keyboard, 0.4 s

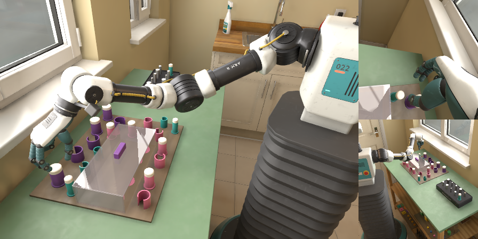R -306 470 485, 0 100 0, -71 0 -70, 37, tips 15 21 125, 24 73 125, 6 73 126, -10 40 66, -22 39 59. Base. Camera 616, 3 55 83, 100 -5 0

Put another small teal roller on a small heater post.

> d1 f6 w1 q1
